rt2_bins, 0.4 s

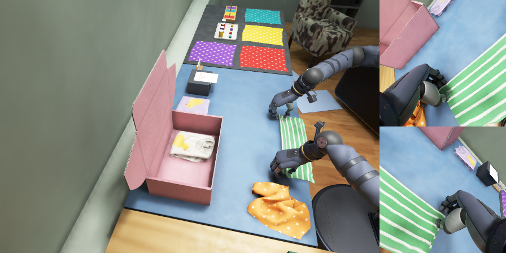R 573 -188 821, -17 -1 -98, 98 8 -17, 23, tips 15 28 124, 21 65 125, 4 65 125, -13 66 121, -28 68 109. L 575 104 821, -17 3 -98, -97 15 17, 23, tips 15 -28 124, 21 -66 125, 4 -66 125, -13 -66 122, -27 -68 109. Base. Camera 829 647 1588, 13 -66 -73, -98 -19 -1

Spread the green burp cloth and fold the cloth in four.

0 129 127 147 127 123 128 196 128 128 128 128 128 128 128 128 128 128 128 128 128 128 128 129 128 146 127 123 128 194 128 128 128 128 128 128 128 128 128 128 128 128 128 128 128 128 128 128
